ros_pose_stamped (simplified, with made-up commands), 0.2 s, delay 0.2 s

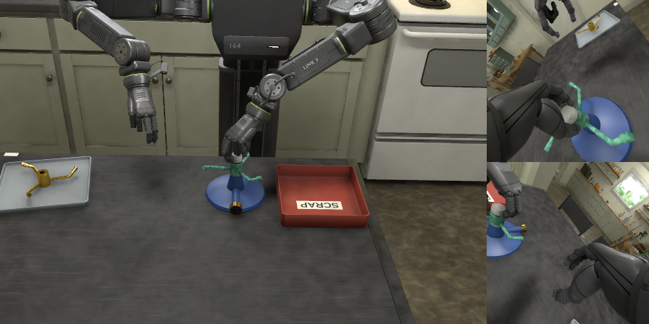R 483 -280 939, 0 0 -100, 95 31 0, 46, tips 13 10 104, 20 68 105, 5 69 105, -8 34 55, -17 33 50. L 480 -58 874, -1 2 -100, -55 84 2, 32, tips 12 -17 105, 20 -61 105, 5 -61 105, -8 -34 50, -19 -35 44. Base. Camera 1593 -93 1608, -83 4 -56, 2 100 4
right_pose: {position: {x: 0.4830, y: -0.2803, z: 0.9386}, orientation: {x: 0.588, y: 0.809, z: 0.001, w: 0.002}}
right_gripper: {position: 0.0457}
right_thumb: {thumb_x: 0.0129, thumb_y: 0.0101, thumb_z: 0.1044}
right_index: {index_x: 0.0196, index_y: 0.0681, index_z: 0.1054}
right_middle: {middle_x: 0.0054, middle_y: 0.0688, middle_z: 0.1049}
right_ring: {ring_x: -0.0082, ring_y: 0.0338, ring_z: 0.0555}
right_little: {little_x: -0.0175, little_y: 0.0332, little_z: 0.0499}
left_pose: {position: {x: 0.4802, y: -0.0578, z: 0.8740}, orientation: {x: 0.285, y: -0.958, z: -0.011, w: 0.002}}
left_gripper: {position: 0.0316}
left_thumb: {thumb_x: 0.0118, thumb_y: -0.0170, thumb_z: 0.1045}
left_index: {index_x: 0.0200, index_y: -0.0611, index_z: 0.1051}
left_middle: {middle_x: 0.0047, middle_y: -0.0614, middle_z: 0.1048}
left_ring: {ring_x: -0.0083, ring_y: -0.0339, ring_z: 0.0502}
left_little: {little_x: -0.0187, little_y: -0.0353, little_z: 0.0443}
base: {forward: 0.0000, left: 0.0000, turn_left: 0.000}

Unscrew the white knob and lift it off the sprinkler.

right_pose: {position: {x: 0.4833, y: -0.2800, z: 0.9385}, orientation: {x: 0.588, y: 0.809, z: 0.001, w: 0.002}}
right_gripper: {position: 0.0460}
right_thumb: {thumb_x: 0.0130, thumb_y: 0.0099, thumb_z: 0.1044}
right_index: {index_x: 0.0196, index_y: 0.0675, index_z: 0.1055}
right_middle: {middle_x: 0.0054, middle_y: 0.0689, middle_z: 0.1049}
right_ring: {ring_x: -0.0082, ring_y: 0.0339, ring_z: 0.0560}
right_little: {little_x: -0.0172, little_y: 0.0333, little_z: 0.0500}
left_pose: {position: {x: 0.4850, y: -0.0586, z: 0.8768}, orientation: {x: -0.031, y: -1.000, z: -0.004, w: -0.002}}
left_gripper: {position: 0.0248}
left_thumb: {thumb_x: 0.0128, thumb_y: -0.0228, thumb_z: 0.1045}
left_index: {index_x: 0.0200, index_y: -0.0567, index_z: 0.1052}
left_middle: {middle_x: 0.0055, middle_y: -0.0580, middle_z: 0.1048}
left_ring: {ring_x: -0.0082, ring_y: -0.0341, ring_z: 0.0553}
left_little: {little_x: -0.0174, little_y: -0.0324, little_z: 0.0500}
